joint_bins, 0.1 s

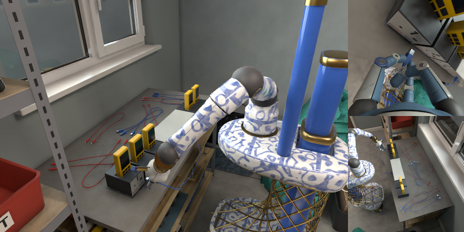R joints -91 58 -36 91 -4 39 155, 386 413 821, 49 -23 -84, 6 -95 30, 14, tips 0 -7 143, -18 -10 95, -6 17 148. Torso joints 529. Base. Camera -60 1016 1501, 43 -77 -47, -88 -47 -4

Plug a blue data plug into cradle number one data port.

128 128 128 128 128 128 128 22 128 128 128 128 128 128 128 128 128 128 128 128 128
